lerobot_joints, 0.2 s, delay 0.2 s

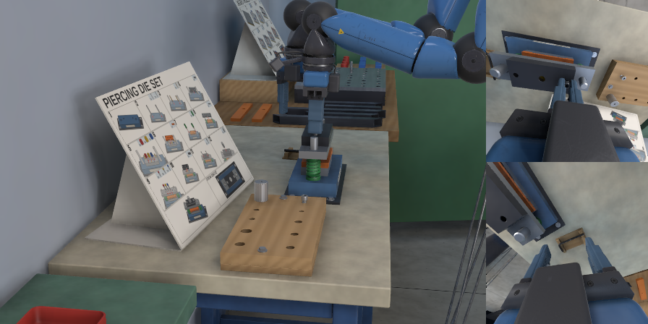R joints -7 15 91 0 -106 -55, 519 -160 133, 0 -1 -100, 88 -47 0, 70. L joints -23 14 93 0 -106 -167, 490 45 142, 2 0 -100, 16 99 0, 11. Torso joints 835. Base. Camera 579 1573 513, 4 -96 -28, -100 -4 -1
{"right_j1.pos": -7.4, "right_j2.pos": 14.6, "right_j3.pos": 90.8, "right_j4.pos": -0.3, "right_j5.pos": -105.5, "right_j6.pos": -54.5, "right_grip.pos": 74, "left_j1.pos": -22.8, "left_j2.pos": 14.3, "left_j3.pos": 92.9, "left_j4.pos": -0.3, "left_j5.pos": -106.0, "left_j6.pos": -166.6, "left_grip.pos": 11, "t1.pos": 835.1, "forward.pos": 0.0, "left.pos": 0.0, "turn_left.pos": 0.0}

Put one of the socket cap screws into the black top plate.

{"right_j1.pos": -7.4, "right_j2.pos": 14.6, "right_j3.pos": 90.7, "right_j4.pos": -0.3, "right_j5.pos": -105.5, "right_j6.pos": -54.5, "right_grip.pos": 74, "left_j1.pos": -22.8, "left_j2.pos": 14.3, "left_j3.pos": 92.8, "left_j4.pos": -0.3, "left_j5.pos": -105.9, "left_j6.pos": -166.6, "left_grip.pos": 28, "t1.pos": 835.1, "forward.pos": -0.1, "left.pos": 0.0, "turn_left.pos": 0.0}
